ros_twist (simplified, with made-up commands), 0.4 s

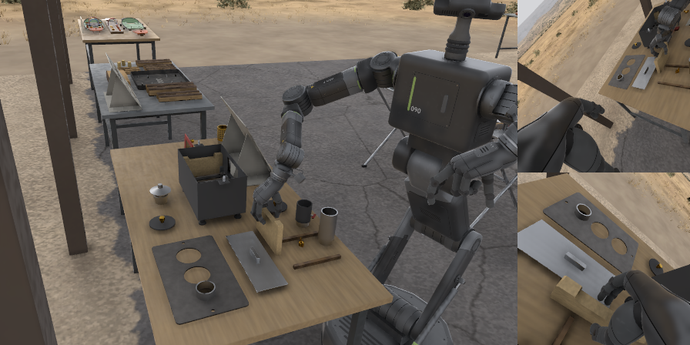R 481 -237 98, -18 5 -98, 95 -25 -19, 36, tips 15 21 124, 23 72 125, 6 73 126, -10 40 66, -22 40 59. L 455 339 444, 0 0 -100, -70 71 0, 96, tips 15 12 123, 24 -105 124, 6 -106 125, -10 -40 67, -22 -39 60. Base. Camera 1272 691 883, -55 -70 -45, -80 60 4

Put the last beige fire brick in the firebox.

right_twist: {linear: {x: 0.000, y: 0.002, z: 0.000}, angular: {x: 0.00, y: 0.00, z: 0.00}}
right_gripper: {position: 0.027}
right_thumb: {thumb_x: 0.000, thumb_y: 0.012, thumb_z: 0.000}
right_index: {index_x: -0.001, index_y: -0.012, index_z: 0.000}
right_middle: {middle_x: 0.000, middle_y: -0.014, middle_z: 0.000}
right_ring: {ring_x: 0.000, ring_y: 0.000, ring_z: 0.000}
right_little: {little_x: 0.000, little_y: 0.000, little_z: 0.000}
left_twist: {linear: {x: 0.000, y: 0.000, z: 0.000}, angular: {x: 0.00, y: 0.00, z: 0.00}}
left_gripper: {position: 0.096}
left_thumb: {thumb_x: 0.000, thumb_y: 0.000, thumb_z: 0.000}
left_index: {index_x: 0.000, index_y: 0.000, index_z: 0.000}
left_middle: {middle_x: 0.000, middle_y: 0.000, middle_z: 0.000}
left_ring: {ring_x: 0.000, ring_y: 0.000, ring_z: 0.000}
left_little: {little_x: 0.000, little_y: 0.000, little_z: 0.000}
cmd_vel: {linear: {x: 0.000, y: 0.000}, angular: {z: 0.000}}
